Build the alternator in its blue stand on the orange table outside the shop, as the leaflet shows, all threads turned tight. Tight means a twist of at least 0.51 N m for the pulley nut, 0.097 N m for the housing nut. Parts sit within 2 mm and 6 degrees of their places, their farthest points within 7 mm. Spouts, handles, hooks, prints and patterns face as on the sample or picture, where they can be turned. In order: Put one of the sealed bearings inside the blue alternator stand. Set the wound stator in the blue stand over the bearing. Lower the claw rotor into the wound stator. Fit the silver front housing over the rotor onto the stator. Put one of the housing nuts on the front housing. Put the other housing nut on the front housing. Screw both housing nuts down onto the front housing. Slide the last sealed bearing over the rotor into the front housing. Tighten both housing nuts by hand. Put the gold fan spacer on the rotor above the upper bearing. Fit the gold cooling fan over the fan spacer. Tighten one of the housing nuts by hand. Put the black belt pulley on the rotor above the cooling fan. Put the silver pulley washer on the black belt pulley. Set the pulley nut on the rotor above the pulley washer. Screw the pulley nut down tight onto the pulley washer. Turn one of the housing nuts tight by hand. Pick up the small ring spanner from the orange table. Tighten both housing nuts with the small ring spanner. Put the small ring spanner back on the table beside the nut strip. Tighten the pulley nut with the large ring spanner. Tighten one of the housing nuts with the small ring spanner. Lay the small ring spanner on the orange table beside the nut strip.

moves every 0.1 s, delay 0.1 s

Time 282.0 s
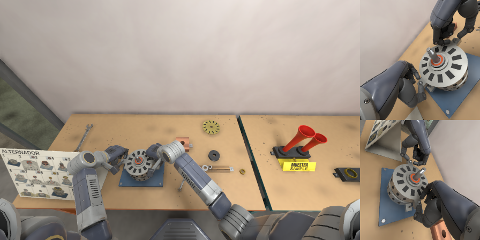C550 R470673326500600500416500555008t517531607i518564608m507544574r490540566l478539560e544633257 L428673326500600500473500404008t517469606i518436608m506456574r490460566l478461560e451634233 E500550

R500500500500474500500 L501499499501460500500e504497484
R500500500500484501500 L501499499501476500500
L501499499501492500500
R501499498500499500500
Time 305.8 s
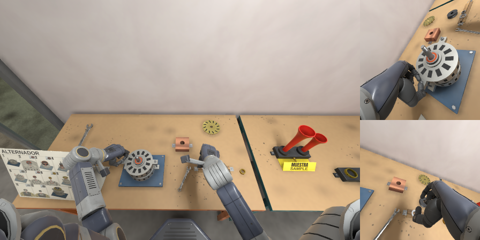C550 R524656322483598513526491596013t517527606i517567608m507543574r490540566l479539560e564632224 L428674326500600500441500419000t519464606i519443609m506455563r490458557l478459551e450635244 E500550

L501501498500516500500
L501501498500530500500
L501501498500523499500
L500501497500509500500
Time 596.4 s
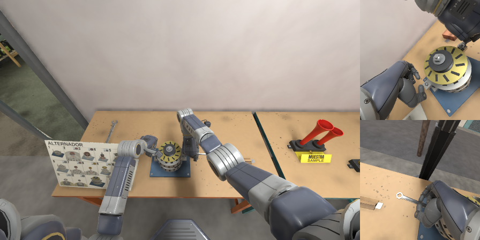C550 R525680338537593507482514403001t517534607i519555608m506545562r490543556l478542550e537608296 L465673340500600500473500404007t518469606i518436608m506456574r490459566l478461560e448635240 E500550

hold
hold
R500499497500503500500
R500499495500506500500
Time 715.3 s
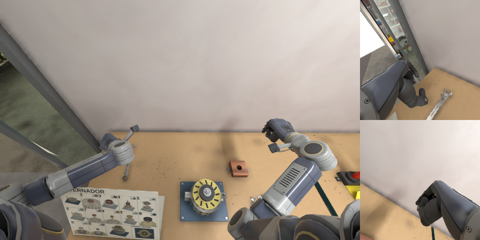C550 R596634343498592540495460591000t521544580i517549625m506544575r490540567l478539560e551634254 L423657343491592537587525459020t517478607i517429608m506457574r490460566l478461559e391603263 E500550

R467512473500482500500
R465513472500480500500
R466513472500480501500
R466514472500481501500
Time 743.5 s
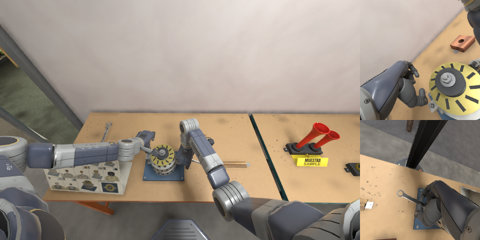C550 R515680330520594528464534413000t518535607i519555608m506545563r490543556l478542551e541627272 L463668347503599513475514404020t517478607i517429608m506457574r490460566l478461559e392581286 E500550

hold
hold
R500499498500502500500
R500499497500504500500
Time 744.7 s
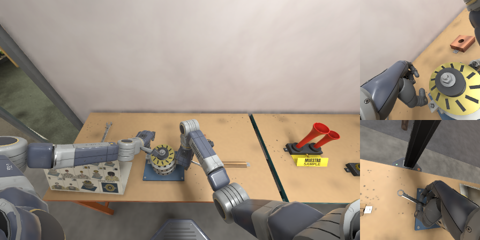C550 R514680328523594527459534415000t518535607i519555608m506545563r490543556l478542551e542627271 L463668347503599513475514404020t517478607i517429608m506457574r490460566l478461559e393581286 E500550

R500499497
hold
hold
hold
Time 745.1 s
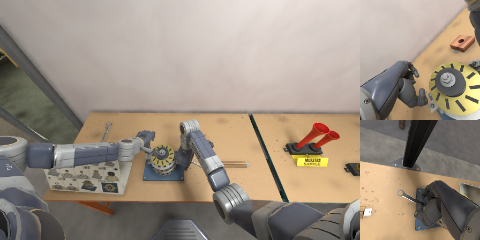C550 R514680328523594526457534417000t518535607i519555608m506545563r490543556l478542551e541628271 L463668347503599513475514404020t517478607i517429608m506457574r490460566l478461559e392581286 E500550

hold
R500499497500503500500
R499499496500506500500
R499499496500507500500
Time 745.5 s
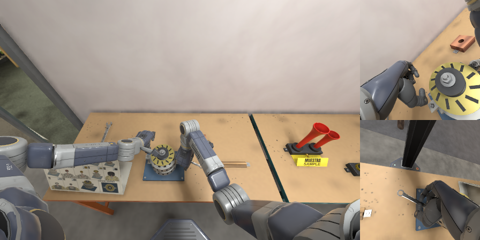C550 R514680328524594525454534418000t518535607i519555608m506545563r490543556l478542551e541628271 L463668347503599513475514404020t517478607i517429608m506457574r490460566l478461559e392581286 E500550

R499499496500506500500
R499500496500504500500
hold
Rt500507495i500497499
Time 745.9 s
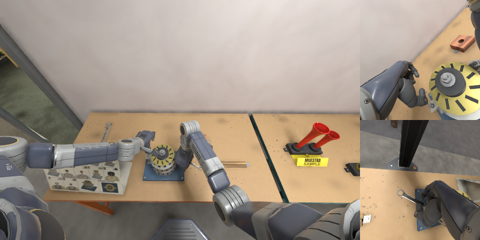C550 R513680326526594523448534421000t518535607i519555608m506545563r490543556l478542551e541628270 L463668347503599513475514404020t517478607i517429608m506457574r490460566l478461559e392581286 E500550

R501499499
hold
R500498498501503501500
R499498497501506501500
R498499496500506500500
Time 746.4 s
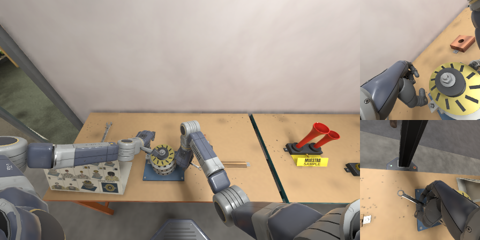C550 R513680326526594523447534423000t518535607i519555608m506545563r490543556l478542551e542628269 L463668347503599513475514404020t517478607i517429608m506457574r490460566l478461559e392581286 E500550

R498499496500506500500
R499499496500504500500
hold
R500500498
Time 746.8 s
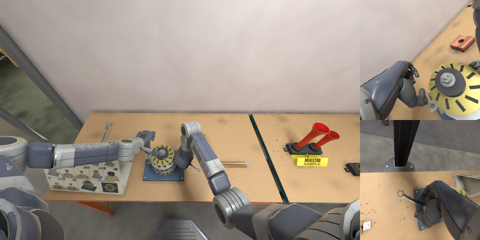C550 R512680325528594521440534427000t517535607i519555608m506545563r490543556l478542551e541629268 L463668347503599513475514404020t517478607i517429608m506457574r490460566l478461559e392581286 E500550

hold
hold
hold
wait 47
R499499497500502500500
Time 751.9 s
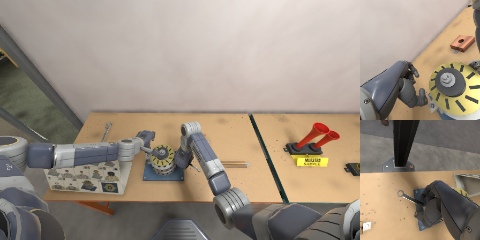C550 R512680325528594521440534427000t517535607i519555608m506545563r490543556l478542551e541629268 L463668347503599513475514404020t517478607i517429608m506457574r490460566l478461559e392581286 E500550

R499499497500503500500
hold
hold
hold
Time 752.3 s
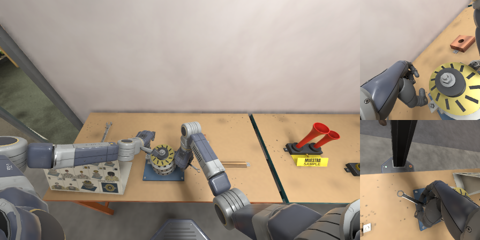C550 R512680325528594520438534429000t517535607i519555608m506545563r490543556l478542551e541629268 L463668347503599513475514404020t517478607i517429608m506457574r490460566l478461559e392581286 E500550

hold
hold
hold
hold
hold
hold
hold
hold
hold
hold
hold
hold
hold
hold
hold
hold
hold
hold
hold
hold
hold
hold
hold
hold
hold
hold
hold
hold
hold
hold
hold
hold
hold
hold
hold
hold
hold
hold
hold
hold
R500499498
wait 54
R499499497500502500500
R499499497500504500500
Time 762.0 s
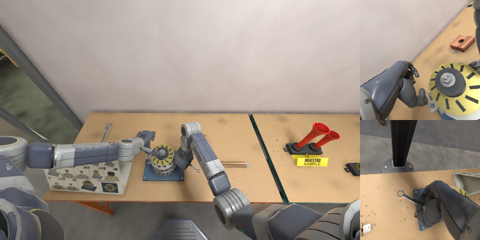C550 R512680325528594520438533429000t517535607i519555608m506545563r490543556l478542551e541629268 L463668347503599513475514404020t517478607i517429608m506457574r490460566l478461559e392581286 E500550

R499500497
hold
hold
hold
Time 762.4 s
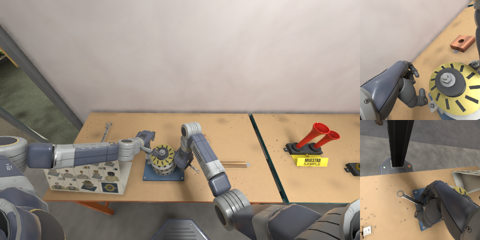C550 R512680324529594518435533431000t517534607i519555608m506545563r490543556l478542551e541629267 L463668347503599513475514404020t517478607i517429608m506457574r490460566l478461559e392581286 E500550

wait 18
R499499497500502500500
R498499496500504500500t502508495
hold
hold
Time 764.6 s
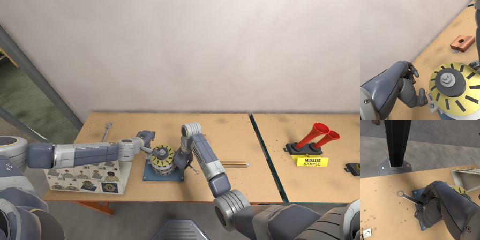C550 R511680324529594517433533434000t517534607i519555608m506545563r490543556l478542551e541629267 L463668347503599513475514404020t517478607i517429608m506457574r490460566l478461559e392581286 E500550

hold
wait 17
R500499498501501500500
R499499497501502500500
R499500497500504500500
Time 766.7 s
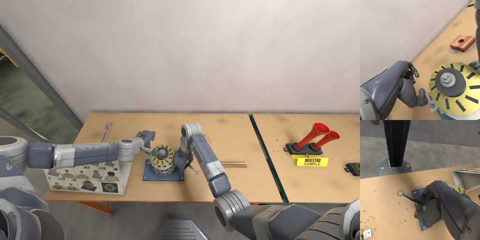C550 R511680324530594518432533434000t518534607i519555608m506545563r490543556l478542551e542629266 L463668347503599513475514404020t517478607i517429608m506457574r490460566l478461559e392581286 E500550

R499500497
hold
R500499498
hold
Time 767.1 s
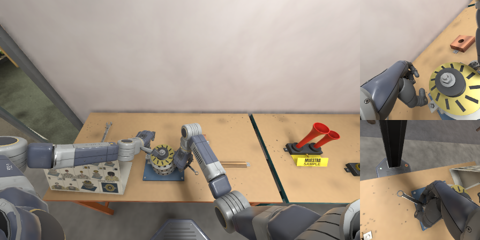C550 R511680323530594516430533437000t518534607i519555608m506545563r490543556l478542551e542630266 L463668347503599513475514404020t517478607i517429608m506457574r490460566l478461559e392581286 E500550

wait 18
R500499497500502499500
R499500497500504499500
R499500497500503500500
hold
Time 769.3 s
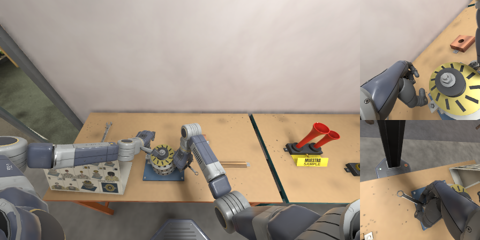C550 R511680323531594515429534439000t518534607i519555608m506545563r490543556l478542551e541630266 L463668347503599513475514404020t517478607i517429608m506457574r490460566l478461559e392581286 E500550

hold
hold
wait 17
R499499497500502500500
R498499496500504500500
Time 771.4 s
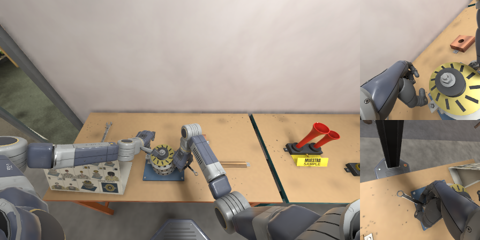C550 R510680323531594515428534440000t518534607i519555608m506545563r490543556l478542551e541630265 L463668347503599513475514404020t517478607i517429608m506457574r490460566l478461559e392581286 E500550

hold
hold
hold
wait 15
R502499499500497500500
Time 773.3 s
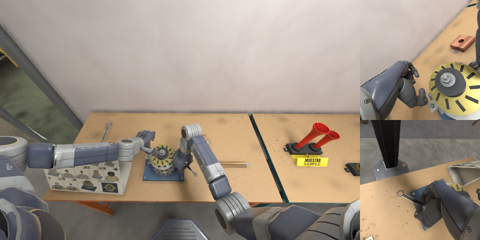C550 R510680322532594514426534442000t518534607i519555608m506545563r490543556l478542551e542630265 L463668347503599513475514404020t517478607i517429608m506457574r490460566l478461559e392581286 E500550

R503499500500494500500
R503500501500493500500
R504500501500494500500
R503499501500496500500
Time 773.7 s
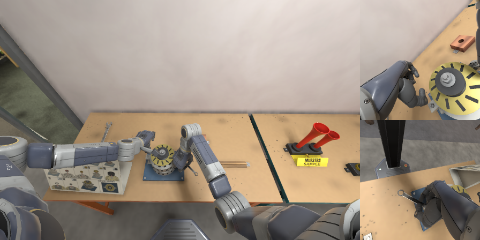C550 R511680323530594516430533437000t518535606i519555608m506545563r490543556l478542551e542630266 L463668347503599513475514404020t517478607i517429608m506457574r490460566l478461559e393581286 E500550

hold
hold
hold
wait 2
R502499500501498500500
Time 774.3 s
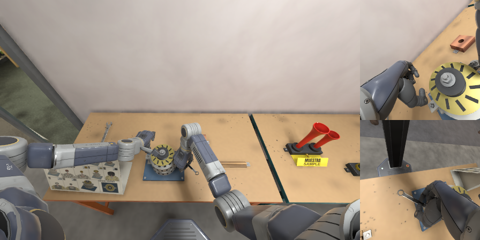C550 R511680324530594517432533435000t518535606i519556608m506545563r490543556l478542551e542629267 L463668347503599513475514404020t517478607i517429608m506457574r490460566l478461559e393581286 E500550

R503499501501495500500
R503500501500494500500
R503500501500495500500
R503499501500497500500
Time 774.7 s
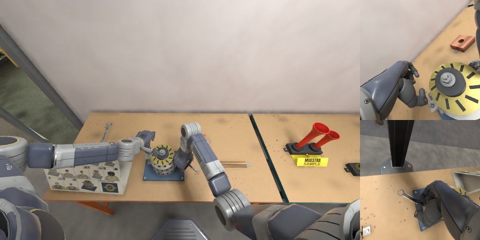C550 R512681324529594519437534430000t518535606i519556608m506545563r490543556l478542551e542629267 L463668347503599513475514404020t517478607i517429608m506457574r490460566l478461559e393581286 E500550

hold
R501499499
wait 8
Rt500507496i501496499
hold
hold
hold
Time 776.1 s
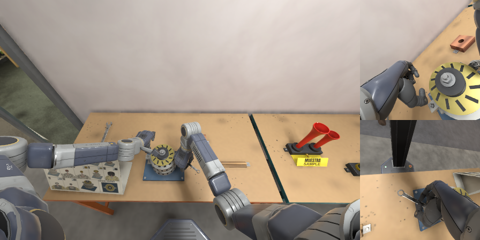C550 R512680325529594519438534429000t518535606i519556608m506545563r490543556l478542551e542629268 L463668347503599513475514404020t517478607i517429608m506457574r490460566l478461559e393581286 E500550

hold
hold
hold
R501499499500499500500
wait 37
R501500498500501500500
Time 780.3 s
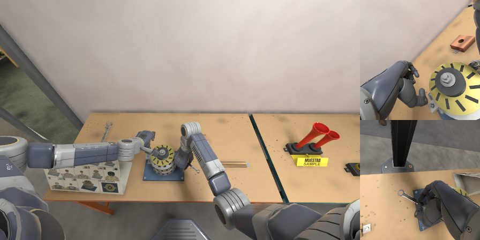C550 R512680325528594520438534429000t518535606i519556608m506545563r490543556l478542551e542629268 L463668347503599513475514404020t517478607i517429608m506457574r490460566l478461559e393581286 E500550

R502500497
R504499497
R506499496
R508499496
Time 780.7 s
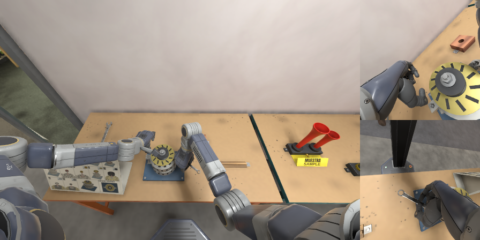C550 R513680324529594519438534429000t518535606i519556608m506545563r490543556l478542551e542629267 L463668347503599513475514404020t517478607i517429608m506457574r490460566l478461559e393581286 E500550

R510499495
R512498493i501495498
R514497493501499500500
R510498495
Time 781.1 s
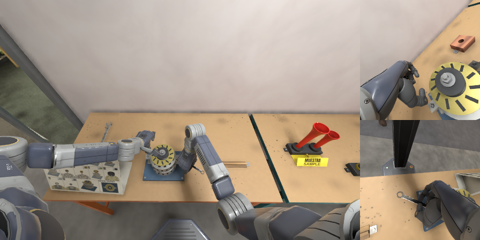C550 R517680322529594519438534429000t517535606i519556609m506545563r490543556l478542551e544630265 L463668347503599513475514404020t517478607i517429608m506457574r490460566l478461559e392581286 E500550

R504499498500500500500
hold
Rt501506497i500494497
R501499497
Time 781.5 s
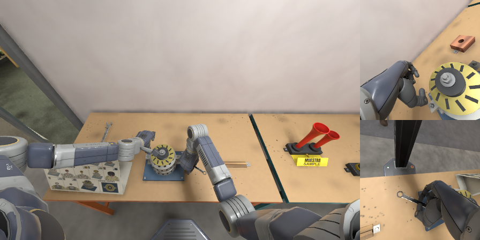C550 R519680322529594520438534429000t517535606i519556609m506545563r490543556l478542551e545631263 L463668347503599513475514404020t517478607i517429608m506457574r490460566l478461559e392581286 E500550

R502497490499504501500
R503495481498508502500
R504493473497512503500
R503492467496514504500
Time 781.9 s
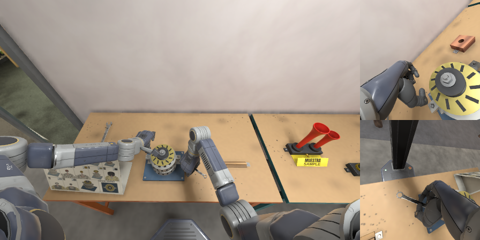C550 R519678316528595516432531434000t517535606i519555608m506545563r490543556l478542551e546632260 L463668347503599513475514404020t517478607i517429608m506457574r490460566l478461559e393581286 E500550

R500493463495515504500
R496494462495516504500i501496498
R492496461495516504500t500503500
R491498468496513503500
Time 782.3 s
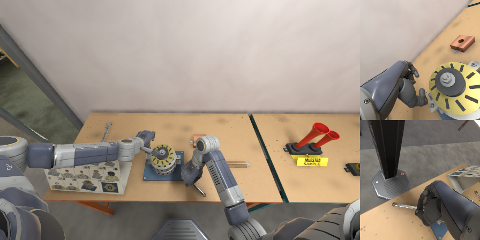C550 R518675300524597503416523450000t518540604i520551606m506545563r490543556l478542551e550634248 L463668347503599513475514404020t517478607i517429608m506457574r490460566l478461559e392581286 E500550

R495499484498507502500i500497499
R499500496499502501500t500503499i500496498
R501500500
Rt500501500i500498499m500501499
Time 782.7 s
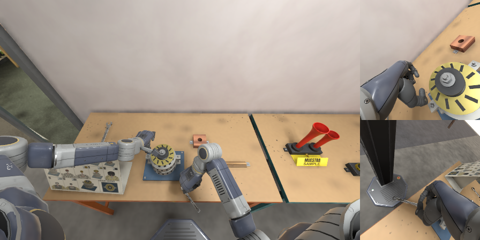C550 R516675294522597498412519457000t518540605i519551607m506545563r490543556l478542551e554635241 L463668347503599513475514404020t517478607i517429608m506457574r490460566l478461559e392581287 E500550

Rt500500501m500500501r500500502l501499501
Rm500499503r500499503l501499502
R500503498500500501500i500499499m500500502r500499502
R499512498500498503500t500498500i500503500m500501503r500500502l500500503
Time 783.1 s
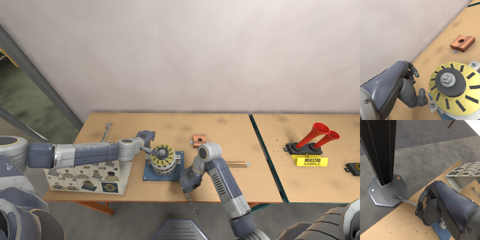C550 R516675294522598498412519457000t517540606i519551608m507544565r490542558l479541552e554635241 L463668347503599513475514404020t517478607i517429608m506457574r490460566l478461559e393581286 E500550

R499521498500496505500t500493501i499509500m500500504r500500502l500499503
R498526497500496506500t500491501i499511500m500499508r500499507l501499506
R498528497500496507500t500492501i499509500l501499505
R498528497500495508500t500496500m500499504r500499504l501499503
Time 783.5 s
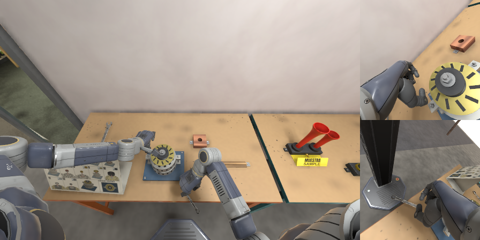C550 R515685293515599498413512453005t517532607i518561607m507544571r490541563l479540557e554635240 L463668347503599513475514404020t517478607i517429608m506457574r490460566l478461559e393581286 E500550

R497528497501495508500m500500502
R497529497501496507500
R498528497500496507500
R498523498500496506500
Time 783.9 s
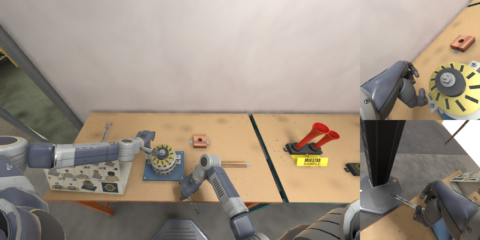C550 R513698292504600499415503447009t517530606i518564608m507543574r490540566l479539559e554635239 L463668347503599513475514404020t517478607i517429608m506457574r490460566l478461559e393581286 E500550

R498517499501497505500
R499509499
hold
hold
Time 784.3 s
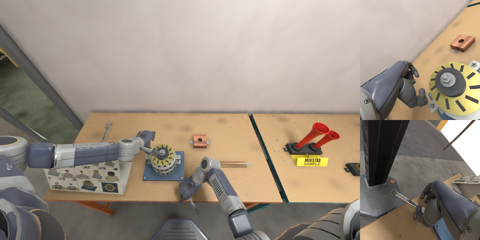C550 R512704292498600499417498444009t517530606i518564608m507544574r490540566l479539559e553635241 L463668347503599513475514404020t517478607i517429608m506457574r490460566l478461559e393581286 E500550

R502504496
R503510495
R503511496
R502509498500499500500
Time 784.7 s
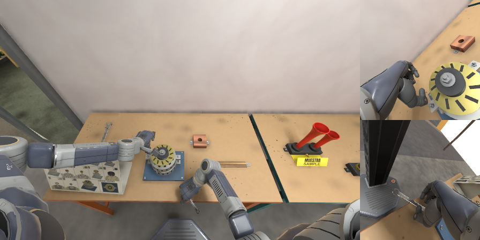C550 R513707291498600499417498444009t517530606i518564608m507544574r490540566l479539559e554635240 L463668347503599513475514404020t517478607i517429608m506457574r490460566l478461559e392581286 E500550

R501507499
R501506499
hold
hold
